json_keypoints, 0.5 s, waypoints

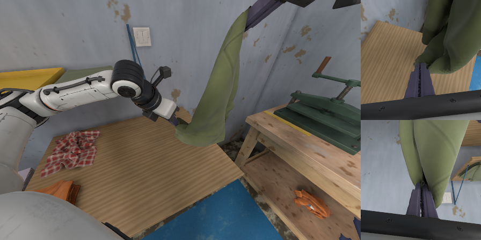R 618 78 1377, 53 62 -57, -69 71 14, 3. L 479 225 1083, 57 -10 -82, -18 -98 0, 2. Base. Head 26 37. Camera 148 38 1382, 72 35 -61, 44 -90 0
{"right": {"points": [553.9, 3.2, 1445.7, 625.6, 69.8, 1375.3, 609.5, 86.4, 1378.5]}, "left": {"points": [410.7, 237.2, 1181.1, 476.9, 214.3, 1083.0, 480.8, 235.9, 1083.1]}, "base": [0.0, 0.0, 0.000], "head": [0.452, 0.651]}

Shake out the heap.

{"right": {"points": [553.8, 2.7, 1446.3, 625.2, 69.7, 1375.9, 609.1, 86.2, 1379.2]}, "left": {"points": [410.4, 237.3, 1182.0, 476.5, 213.5, 1084.0, 480.7, 237.0, 1084.1]}, "base": [0.0, 0.0, 0.001], "head": [0.447, 0.647]}
